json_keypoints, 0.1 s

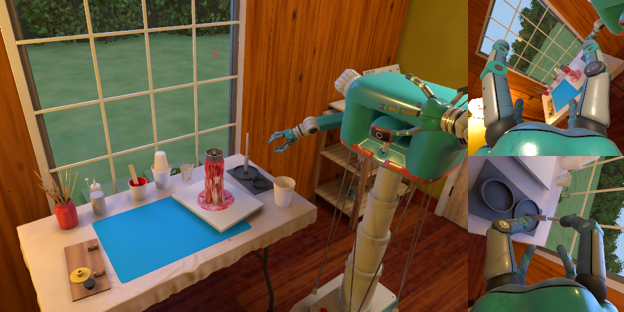R 142 -560 216, 62 -53 -57, -31 -84 44, 59, tips 0 -36 123, 36 0 123, 0 36 123, -36 0 123. L 429 201 756, -13 -99 -11, -98 14 -14, 126, tips 0 73 123, 73 0 123, 0 -73 123, -73 0 123. Base. Camera 1298 661 1101, -52 -70 -50, -81 58 3
{"right": {"points": [67.0, -496.5, 284.7, 154.0, -526.9, 198.2, 129.4, -593.7, 233.5], "thumb": [0.0, -36.5, 123.1], "index": [36.3, 0.0, 122.9], "middle": [0.0, 36.4, 123.1], "ring": [-36.2, 0.0, 123.1]}, "left": {"points": [444.6, 319.6, 769.1, 357.6, 211.8, 745.7, 500.7, 190.8, 766.6], "thumb": [0.0, 72.7, 123.1], "index": [72.8, 0.0, 123.1], "middle": [0.0, -72.8, 123.1], "ring": [-72.8, 0.0, 123.1]}, "base": [0.0, 0.0, 0.000]}

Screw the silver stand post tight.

{"right": {"points": [92.1, -516.3, 349.5, 166.8, -534.0, 248.9, 142.7, -605.8, 275.7], "thumb": [0.0, -36.6, 123.3], "index": [35.7, 0.0, 123.2], "middle": [0.0, 36.3, 123.0], "ring": [-36.5, 0.0, 123.1]}, "left": {"points": [445.2, 319.0, 769.1, 358.3, 211.2, 745.6, 501.3, 190.3, 766.5]}, "base": [-0.1, 0.0, 0.000]}
